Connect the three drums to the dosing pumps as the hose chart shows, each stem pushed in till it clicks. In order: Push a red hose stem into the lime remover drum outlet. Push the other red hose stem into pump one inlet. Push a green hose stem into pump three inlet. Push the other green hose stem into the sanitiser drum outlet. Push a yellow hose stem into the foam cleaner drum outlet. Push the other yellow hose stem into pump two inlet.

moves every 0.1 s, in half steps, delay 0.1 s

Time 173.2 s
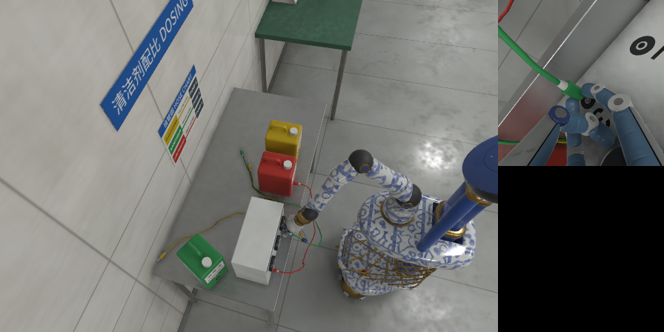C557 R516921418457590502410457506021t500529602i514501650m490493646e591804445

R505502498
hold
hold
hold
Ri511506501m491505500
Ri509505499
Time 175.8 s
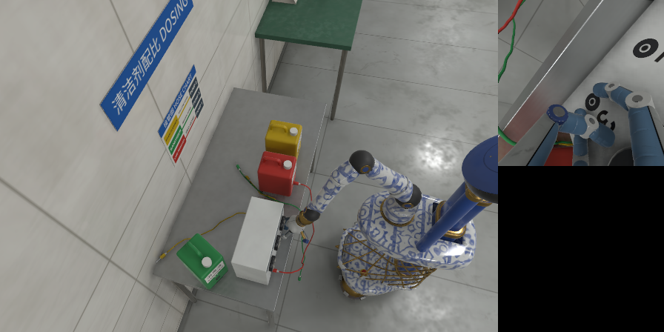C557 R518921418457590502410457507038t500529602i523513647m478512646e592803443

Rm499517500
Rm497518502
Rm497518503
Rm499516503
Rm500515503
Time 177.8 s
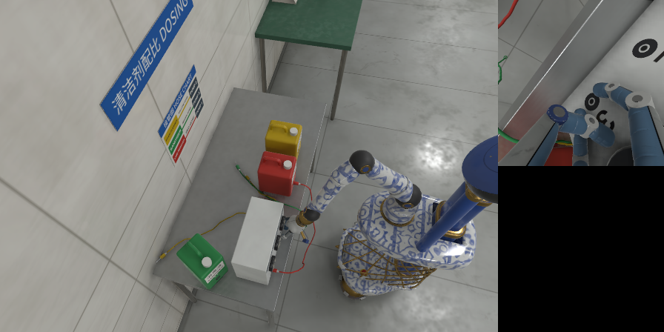C557 R518921418457590502410457507038t500529602i523513647m478511647e592803443

Rm500514503
Rm499515501
Rm499515499
Rm498515497
Rm497516496
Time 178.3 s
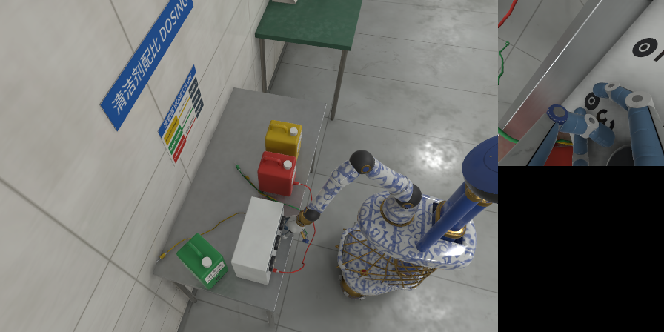C557 R518921418457590502410457507038t500529602i523513647m478512648e592803443

Rm497516496
Rm496517499
Rm494518503
Rm498516504
Rm502513503
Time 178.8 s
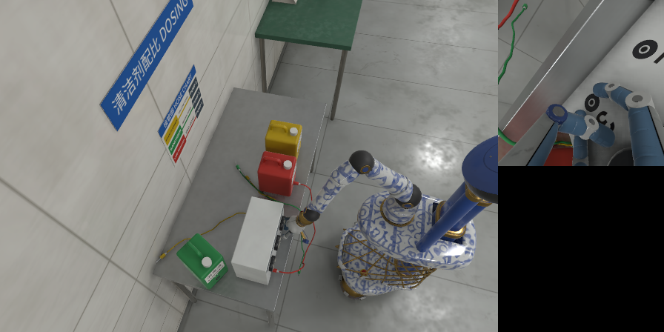C557 R518921418457590502410457507038t500529602i523513647m477512644e592804443

Rm505512503
Rm506512503
hold
Rm501514503
Rm499515501
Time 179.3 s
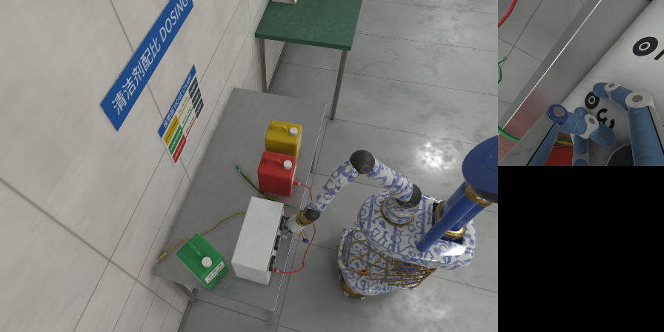C557 R518921418457590502410456507037t500529602i523513647m479511648e592803443

Rm497515500
Rm496515498
Rm497515496
Rm496514496
Rm495515498
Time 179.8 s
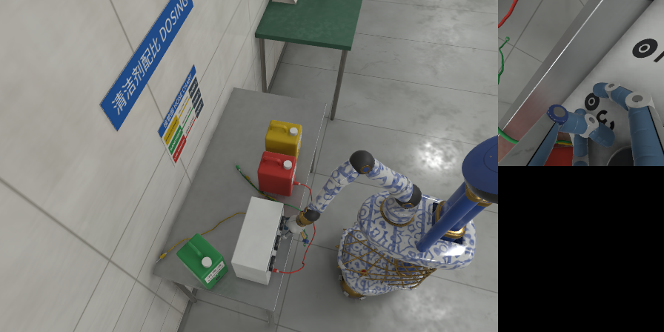C557 R518921418457590502410457507037t500529602i523513647m478512645e592803443

Rm493516502
Rm496515504
Rm502512504
Rm506510503
Rm507509503
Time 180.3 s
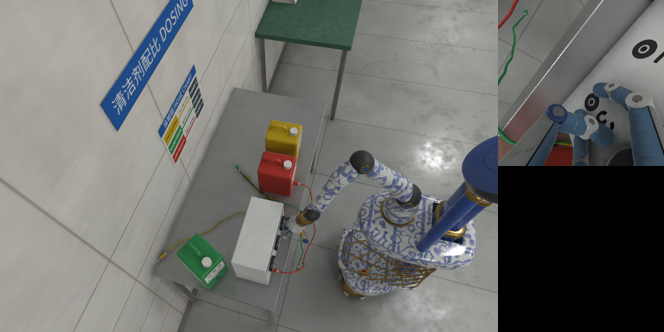C557 R518921418457590502410457507037t500529602i523513647m478511645e592803443

Rm505510503
Rm502512503
Rm499514502
Rm496515500
Rm495515498
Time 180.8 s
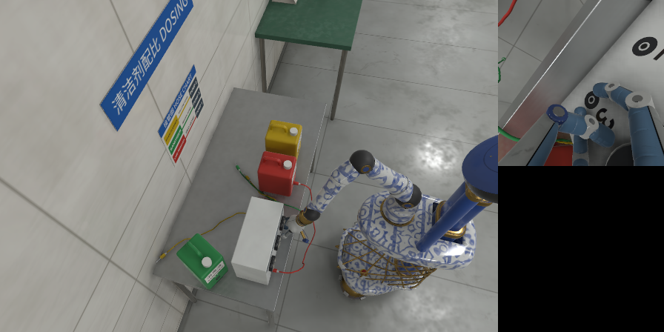C557 R518921418456590502410456507037t500529602i523513647m478511649e592803443

Rm496514497
Rm496514496
Rm496515498
Rm494516501
Rm495516504
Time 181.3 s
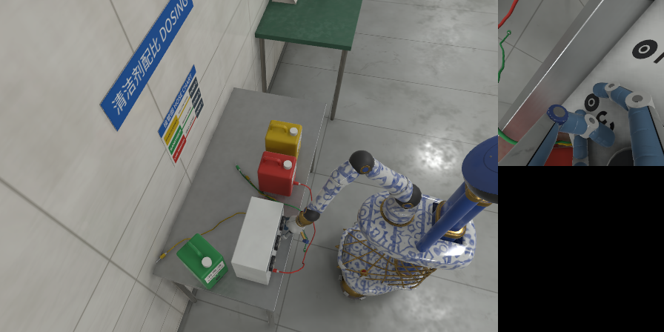C557 R518921418457590502410457507037t500529602i523513647m478511643e592803443

Rm500513504
Rm504511503
Rm506510503
Rm505510503
Rm502512503
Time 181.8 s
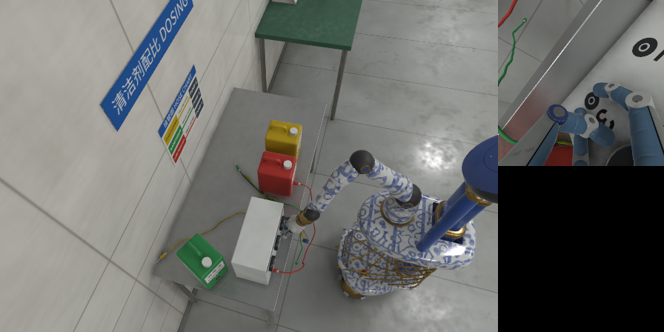C557 R518921418457590502410457507036t500529602i523513647m480511647e592803443

Rm499513502
Rm497515501
Rm495515499
Rm495515497
Rm496514496
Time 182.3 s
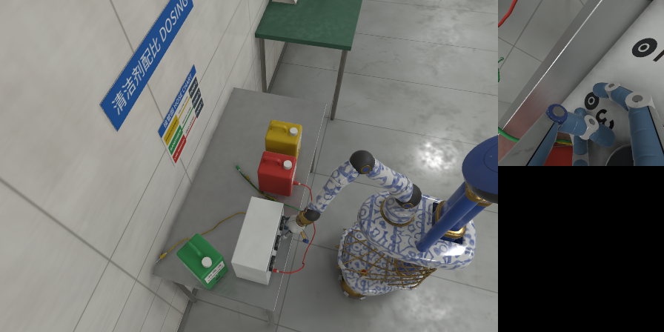C557 R518921418457590502410456507038t500529602i523513647m478512647e592803443

Rm495515498
Rm494516501
Rm494516504
Rm499514504
Rm503512503
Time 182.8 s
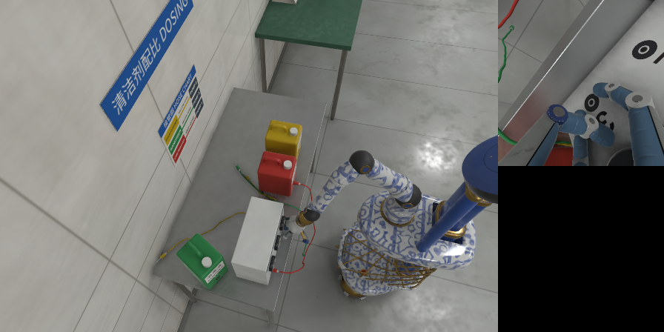C557 R518921418457590502410457507038t500529602i523513647m477512644e592803443

Rm504511503
Rm504511503
Rm502512503
Rm499513502
Rm497514501
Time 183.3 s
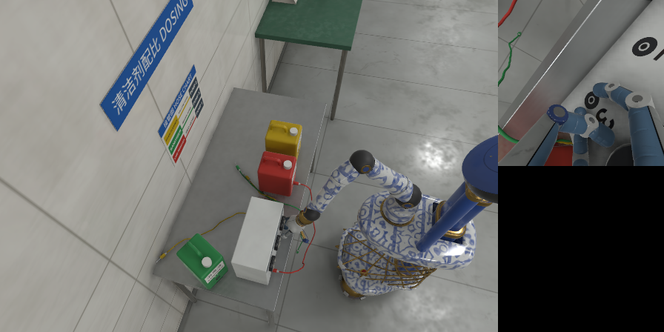C557 R518921418456590502410456507037t500529602i523513647m479511648e592803443

Rm496515499
Rm495515497
Rm496515497
Rm495515498
Rm494516501
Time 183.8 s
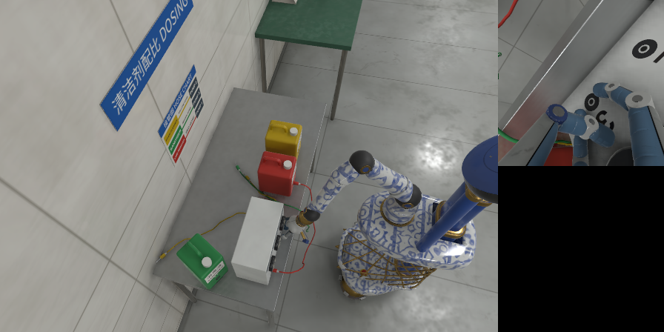C557 R518921418457590502410457507037t500529602i523513647m478511644e592803443

Rm493517504
R494496504m497514504
Rm501512503
Rm502512503
Rm502512503
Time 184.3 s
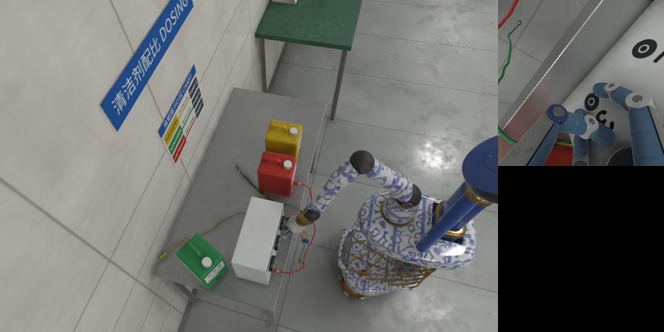C557 R518921418457590502410457507037t500529602i523513647m478511646e592803443

Rm501513503
Rm499514502
Rm497514501
Rm496515499
Rm495515498
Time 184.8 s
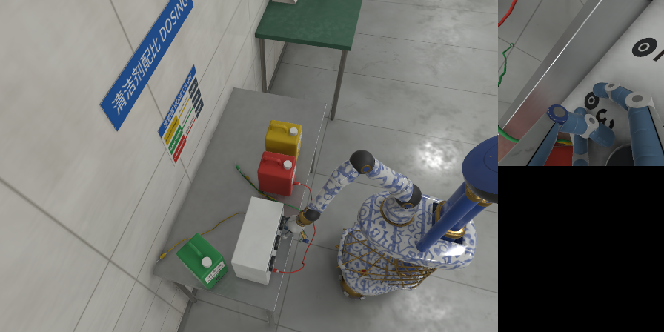C557 R518921418457590502410456507038t500529602i523513647m478512648e592803443

Rm495515497
Rm494516498
Ri502501500m493515499
Ri505503500m490515500
Rm488516502
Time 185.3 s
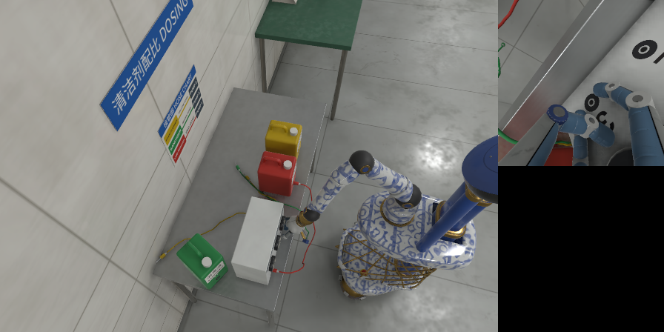C557 R518921418457590502410457507038t500529602i524513647m478512643e592803443

Rm485518503
Rm484519503
Rm484520503
Rm484521503
Rm485522502
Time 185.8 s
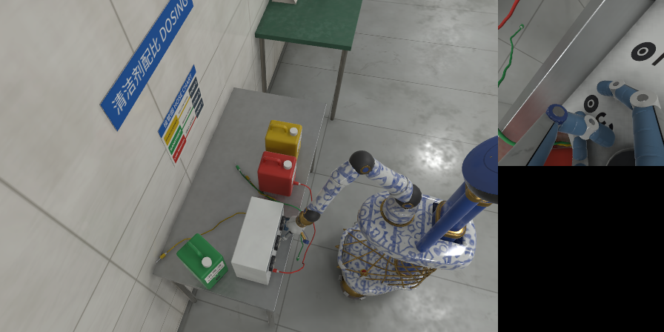C557 R518921417457590501410457507044t500529602i528516647m474513644e592803443

Rm485523502
Rm485523502
Rm486524502
hold
Rm489522500
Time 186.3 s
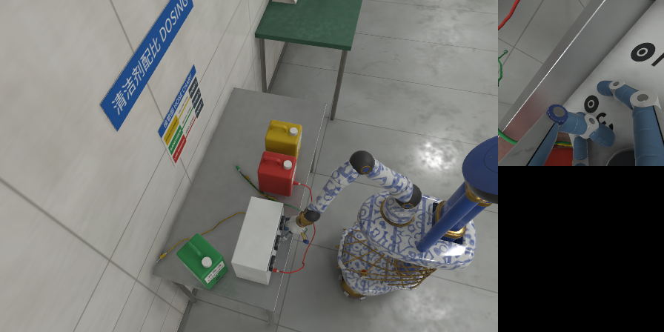C557 R518921417457590502410457507046t500529602i528516647m472515646e592803443

Rm491521499
Rm492519498
Rm493518498
hold
Rm490519500
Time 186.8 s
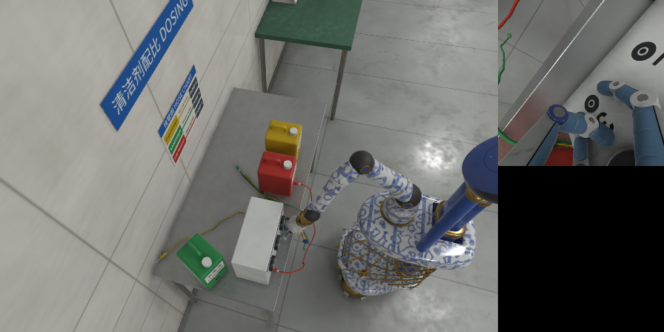C557 R518921417457590502410457507044t500529602i528516647m474514643e592803443

Rm487520501
Rm485521502
hold
R495494506m486520502
R506478505503504499500m486520502
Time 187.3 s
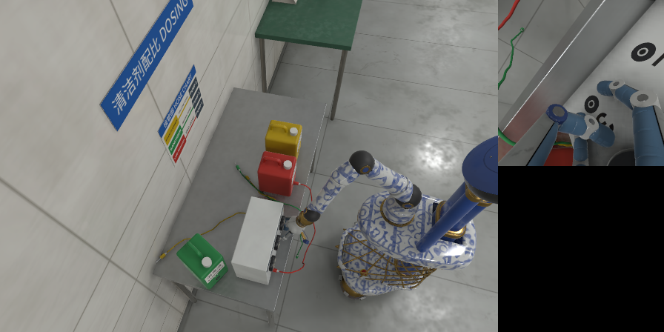C557 R518921417457590502410457507045t500529602i528516647m473515644e592803443

R521458502503510499500
R538430504504518497500m488516502
R547410508503524495500m497502501
R549394518502528492500m507488500
R544386532498528490500m511485499
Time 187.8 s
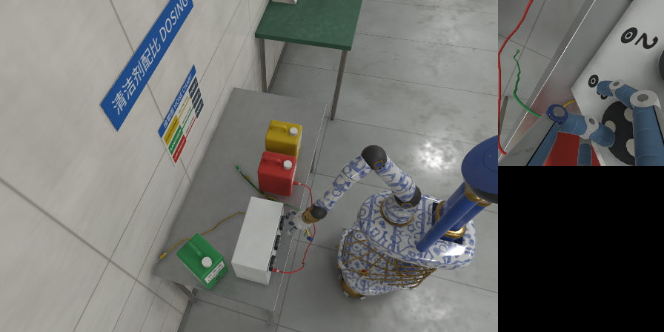C557 R526905419459591509411458520058t500529602i528516647m460531647e602795443

R534386544496528489500m510488499
R526386556496530489500
R518392565498530490500
R509398574498528490500m502499500
R501404586499528493500
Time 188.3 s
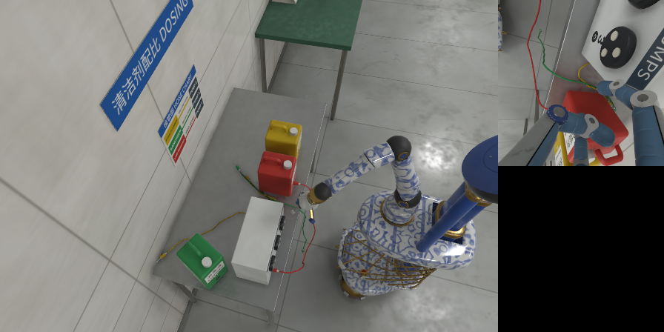C557 R534876433469594516417465543047t500529602i528516647m471517646e622784445

R492414595499528497500
R484426602502528501500
R477438607504526505500e495504511
R470450612508526506500
R465460612511524510500
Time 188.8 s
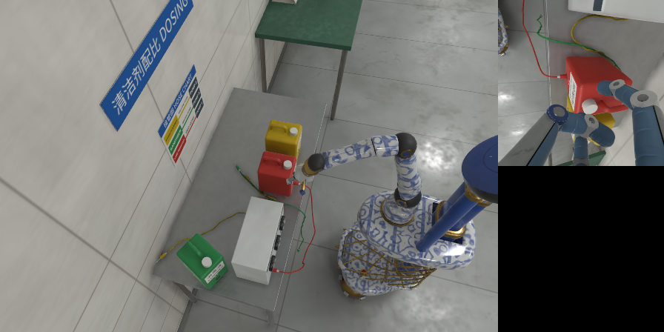C557 R530857459474594524430465562046t500529602i528516647m472516646e627783447

R461472608513520514500
R463480600515516514500
R471490575514512512500
R478496552512510508500
R486498527
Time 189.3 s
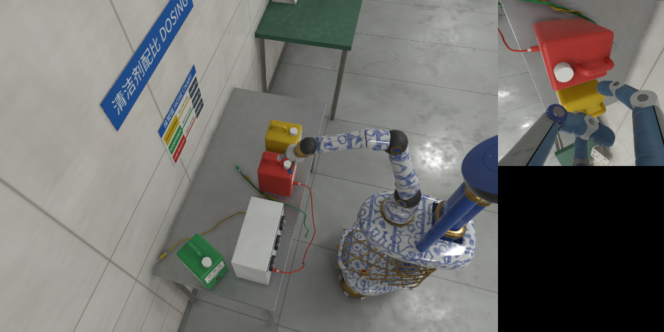C557 R521851483470588537444452567046t500529602i528516647m472516646e622786453

hold
hold
R503498499502500501500
hold
R500500500
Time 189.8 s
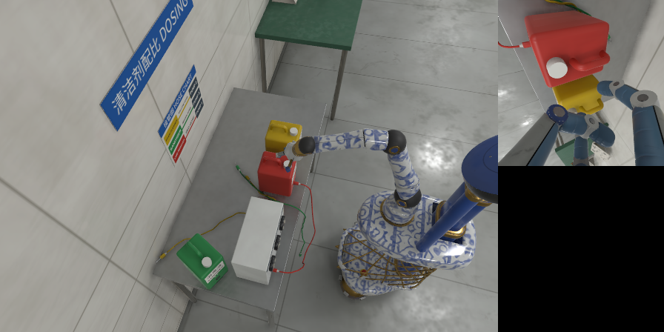C557 R520851486469587540445450567046t500529602i528516647m472516646e620786454

hold
hold
B501500500
B505502500
B513506500
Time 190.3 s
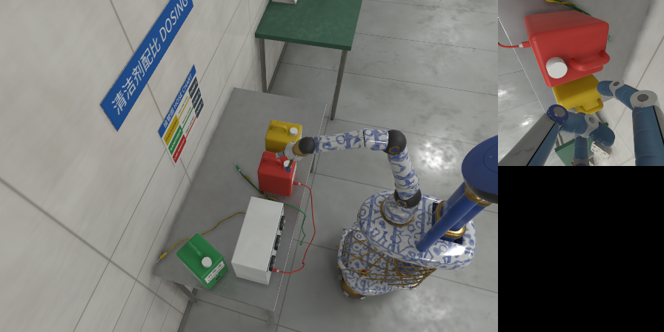C557 R520851486469586540445450567046t500529602i528516647m472516646e620786454

B521510500
B528512500
B533514500
B538517500
B541519501
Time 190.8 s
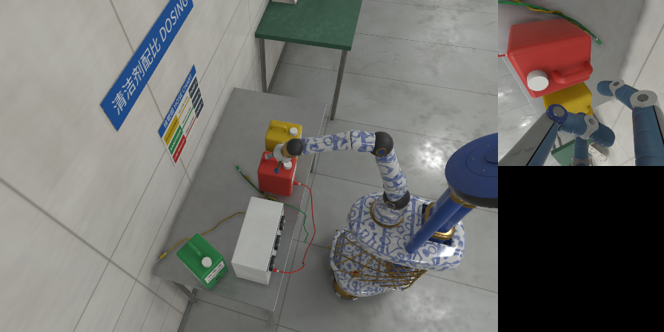C557 R506851484469586540445450567046t500529602i528516647m472516646e608786452

B543519501
B543519500
B543519500
B540517500
B535515500
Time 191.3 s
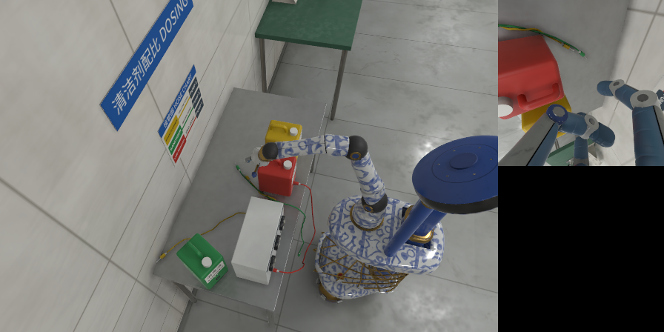C557 R481851480469586540445450567046t500529602i528516647m472516646e584786449

B529513500
B523511500
B516507500
hold
hold
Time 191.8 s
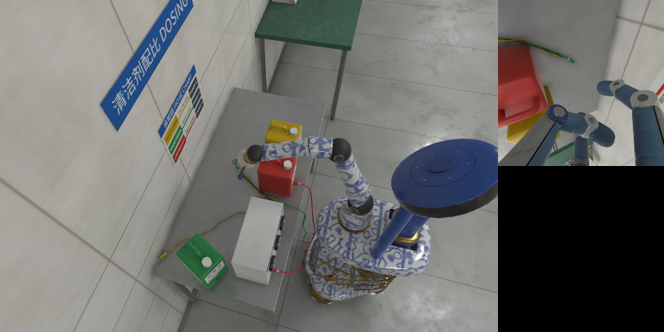C557 R468851479469587540445450567046t500529602i528516647m472516646e568786447

hold
hold
hold
hold
hold
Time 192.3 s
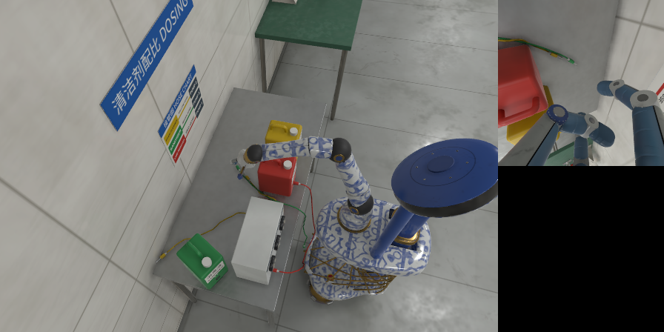C557 R468851479469586540445450567046t500529602i528516647m472516646e568786447

hold
hold
hold
hold
hold
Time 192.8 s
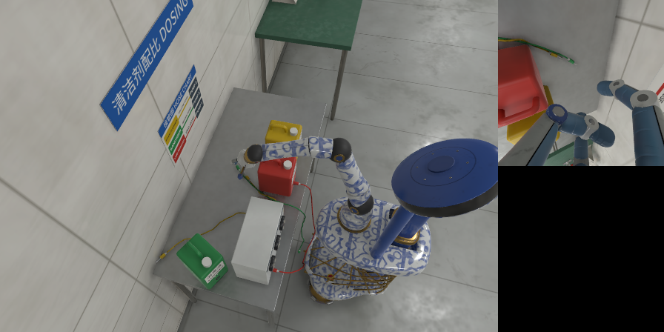C557 R468851479469586540445450567046t500529602i528516647m472516646e568786447

hold
hold
hold
hold
hold
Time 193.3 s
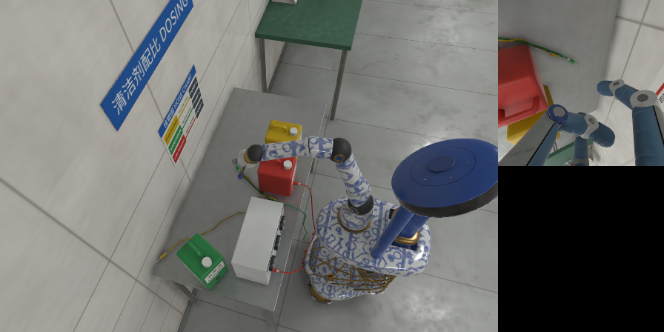C557 R468851479469586540445450567046t500529602i528516647m472516646e568786447

hold
hold
hold
hold
hold
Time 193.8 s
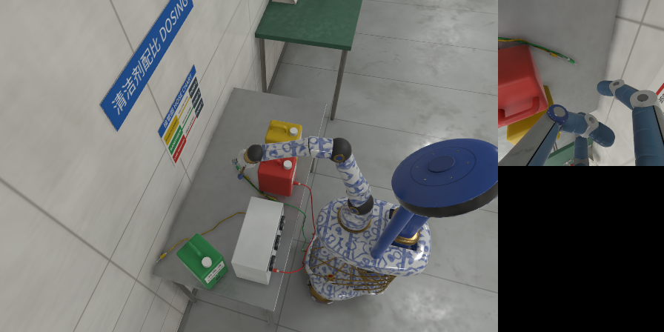C557 R468851479469586540445450567046t500529602i528516647m472516646e568786447

hold
hold
hold
hold
hold
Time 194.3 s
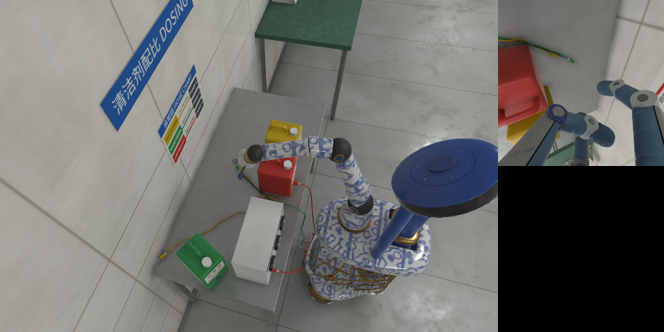C557 R468851479469586540445450567046t500529602i528516647m472516646e568786447

hold
hold
hold
hold
hold
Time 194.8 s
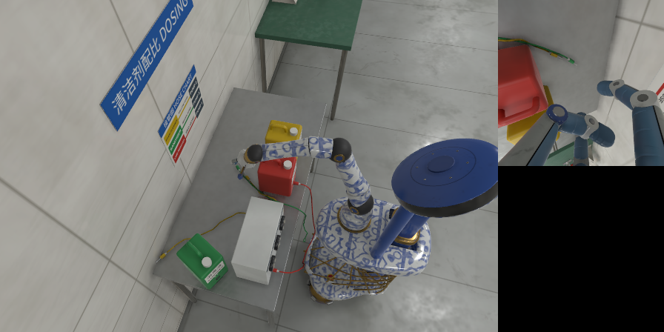C557 R468851479469586540445450567046t500529602i528516647m472516646e568786447

hold
hold
hold
hold
hold
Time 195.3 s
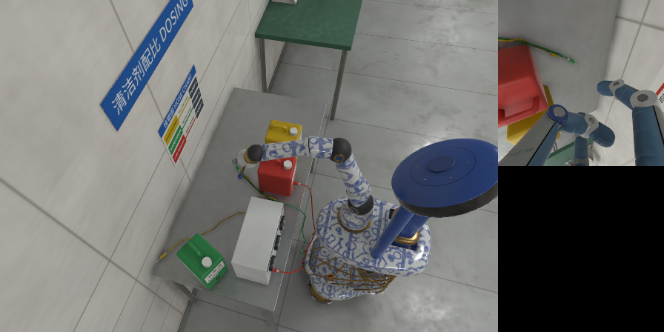C557 R468851479469586540445450567046t500529602i528516647m472516646e568786447

hold
hold
hold
hold
hold
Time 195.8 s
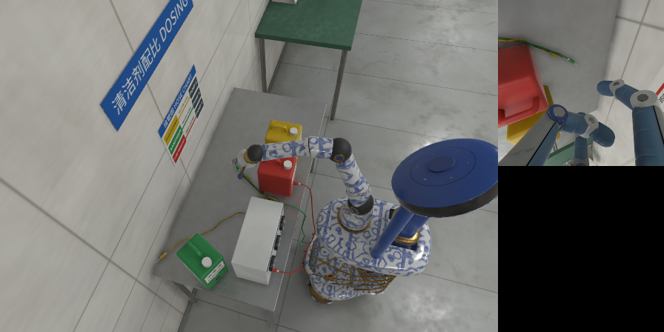C557 R468851479469586540445450567046t500529602i528516647m472516646e568786447

hold
hold
hold
hold
hold
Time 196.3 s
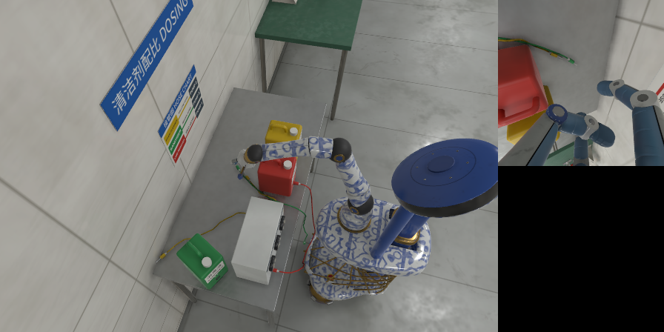C557 R468851479469586540445450567046t500529602i528516647m472516646e568786447

hold
hold
hold
hold
hold
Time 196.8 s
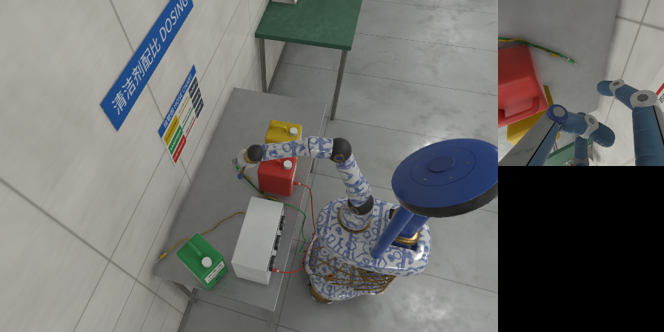C557 R468851479469586540445450567046t500529602i528516647m472516646e568786447

hold
hold
hold
hold
hold
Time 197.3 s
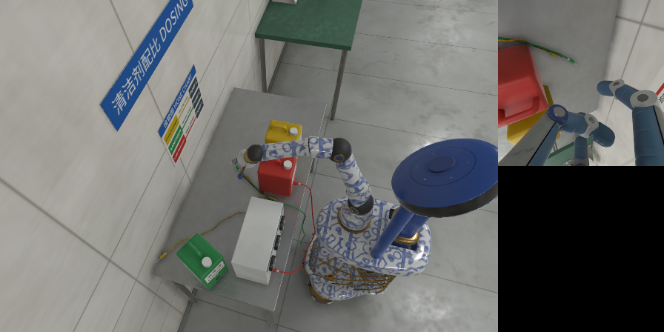C557 R468851479469586540445450567046t500529602i528516647m472516646e568786447

hold
hold
hold
hold
hold
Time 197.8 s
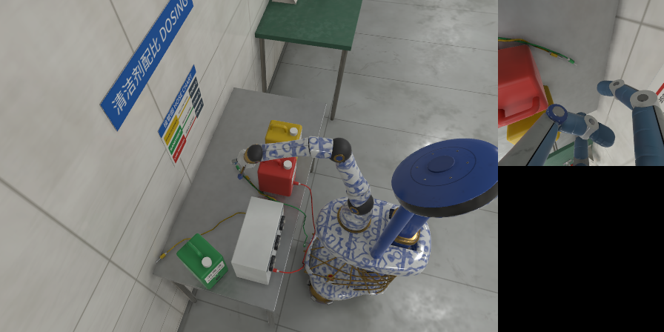C557 R468851479469586540445450567046t500529602i528516647m472516646e568786447

hold
hold
hold
hold
hold
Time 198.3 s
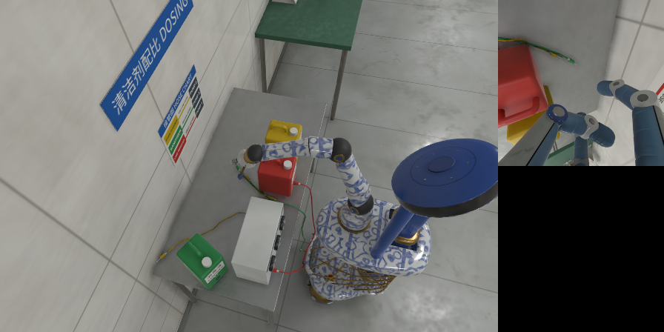C557 R468851479469586540445450567046t500529602i528516647m472516646e568786447

hold
hold
hold
hold
hold
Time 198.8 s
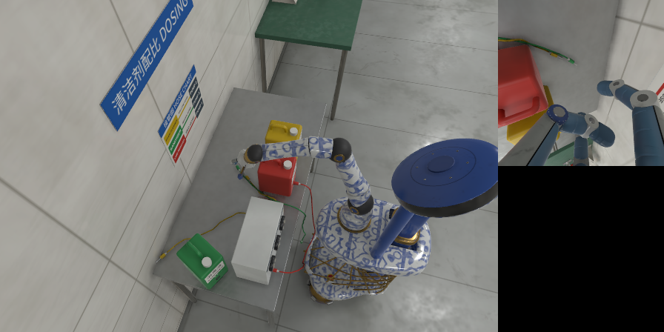C557 R468851479469586540445450567046t500529602i528516647m472516646e568786447

hold
hold
hold
hold
hold
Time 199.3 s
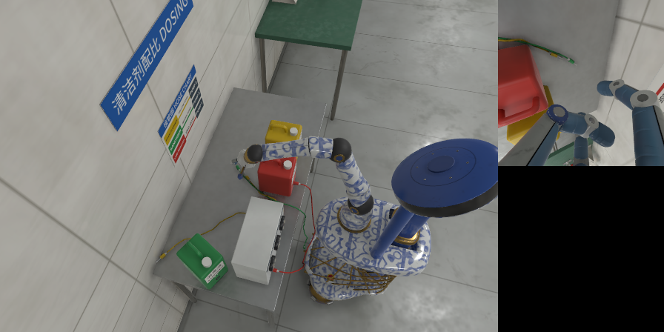C557 R468851479469586540445450567046t500529602i528516647m472516646e568786447

hold
hold
hold
hold
hold
